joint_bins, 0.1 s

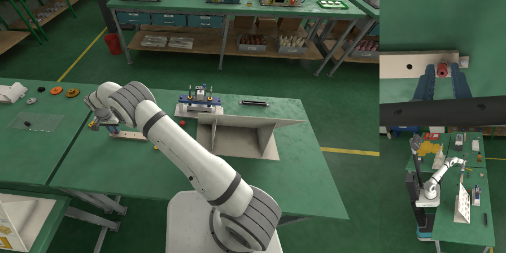R joints -49 65 61 0 54 53, 520 528 38, 0 0 -100, 8 100 0, 22. Torso joints 591. Base. Head -2 53. Camera -3 148 764, 60 -2 -80, -4 -100 0

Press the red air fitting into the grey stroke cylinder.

128 128 128 128 128 128 1 128 128 128 128 128 128
